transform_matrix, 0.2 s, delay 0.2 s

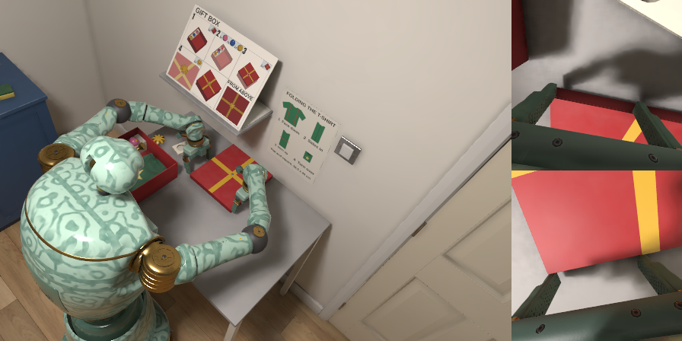R 607 -141 810, 0 8 -100, 100 0 0, 110. L 604 132 812, 0 -20 -98, 100 0 0, 110. Base. Camera -160 -599 2097, 56 32 -77, 65 -74 16
right matrix: -0.001 1.000 0.003 0.607 0.996 0.001 0.084 -0.141 0.084 0.004 -0.996 0.810; gripper: 0.110
left matrix: -0.001 1.000 -0.001 0.604 0.980 0.001 -0.199 0.132 -0.199 -0.001 -0.980 0.812; gripper: 0.110
base: 0.000 0.000 0.000

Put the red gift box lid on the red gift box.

right matrix: -0.002 1.000 0.001 0.605 0.995 0.001 0.097 -0.152 0.097 0.002 -0.995 0.810
left matrix: 0.004 1.000 -0.002 0.602 0.977 -0.004 -0.212 0.114 -0.212 -0.002 -0.977 0.814
